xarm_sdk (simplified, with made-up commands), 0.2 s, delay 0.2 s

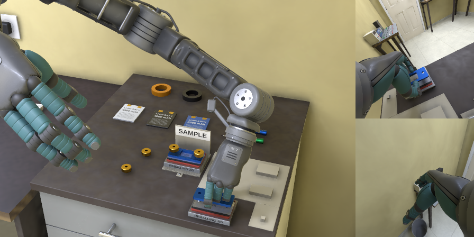R 571 -60 1243, 46 52 -72, 81 -58 10, 96, tips 15 -12 123, 21 106 124, 4 106 125, -13 107 122. L 501 309 837, -17 -6 -98, -34 94 1, 17, tips 17 -25 107, 17 -69 108, 6 -44 63, -10 -43 56. Base. Camera 966 -362 1547, -54 65 -53, 77 64 -1
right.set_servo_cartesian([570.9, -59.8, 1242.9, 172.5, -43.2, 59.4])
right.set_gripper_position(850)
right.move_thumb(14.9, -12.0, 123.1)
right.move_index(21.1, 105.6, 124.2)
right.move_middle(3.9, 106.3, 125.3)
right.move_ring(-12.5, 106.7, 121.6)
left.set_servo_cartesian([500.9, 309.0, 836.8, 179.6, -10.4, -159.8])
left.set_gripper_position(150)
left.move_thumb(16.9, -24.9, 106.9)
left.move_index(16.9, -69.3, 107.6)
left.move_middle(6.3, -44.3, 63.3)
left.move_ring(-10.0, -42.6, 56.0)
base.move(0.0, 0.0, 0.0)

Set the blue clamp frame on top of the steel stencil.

right.set_servo_cartesian([570.9, -59.7, 1242.9, 172.5, -43.2, 59.4])
left.set_servo_cartesian([501.2, 310.1, 834.3, 179.6, -10.3, -159.9])
left.set_gripper_position(14)
left.move_thumb(17.7, -34.2, 103.4)
left.move_index(18.2, -61.0, 104.4)
left.move_middle(6.3, -44.4, 63.3)
left.move_ring(-10.0, -42.3, 56.1)
base.move(-0.1, 0.2, 0.0)
